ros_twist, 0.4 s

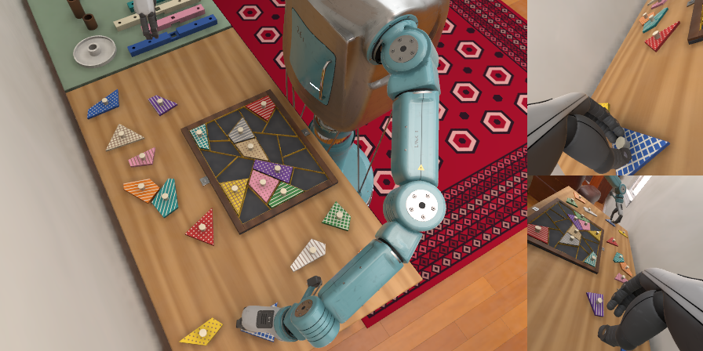R 448 -339 182, 0 0 -100, 42 91 0, 25, tips 15 27 124, 21 67 125, 4 66 125. L 561 488 27, 0 0 -100, -82 58 0, 19, tips 15 -29 124, 21 -63 126, 4 -64 125. Base. Camera 614 622 986, -22 -42 -88, -87 49 -1

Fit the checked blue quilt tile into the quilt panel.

right_twist: {linear: {x: 0.000, y: 0.000, z: 0.000}, angular: {x: 0.00, y: 0.00, z: 0.00}}
right_gripper: {position: 0.025}
right_thumb: {thumb_x: 0.000, thumb_y: 0.000, thumb_z: 0.000}
right_index: {index_x: 0.000, index_y: 0.000, index_z: 0.000}
right_middle: {middle_x: 0.000, middle_y: 0.000, middle_z: 0.000}
left_twist: {linear: {x: 0.000, y: -0.001, z: -0.006}, angular: {x: 0.00, y: 0.00, z: 0.00}}
left_gripper: {position: 0.005}
left_thumb: {thumb_x: 0.000, thumb_y: -0.013, thumb_z: 0.001}
left_index: {index_x: 0.000, index_y: 0.013, index_z: 0.000}
left_middle: {middle_x: 0.000, middle_y: 0.015, middle_z: 0.000}
cmd_vel: {linear: {x: 0.000, y: 0.000}, angular: {z: 0.000}}
